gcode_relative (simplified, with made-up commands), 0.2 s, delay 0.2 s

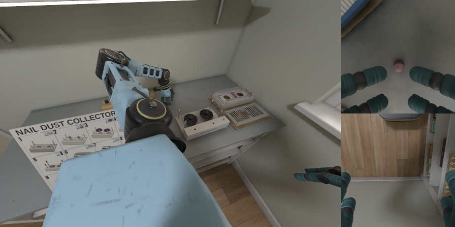R 410 -21 275, 0 0 -100, 0 100 0, 112, tips 19 -66 131, 19 66 131, -19 66 131, -19 -66 131. L 242 638 17, 14 -10 -99, 60 80 0, 22, tips 19 19 109, 19 -19 109, -19 -19 109, -19 19 109. Base. Head 72 49. Camera 76 77 578, 20 63 -75, 95 -30 0

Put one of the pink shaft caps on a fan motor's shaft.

T1 G91 G1 X0.4 Y0.2 Z-0.1
T2 G91 G1 X0.1 Y-0.3 Z-3.9 A-0.3 B-0.4 C0.0 S22.2
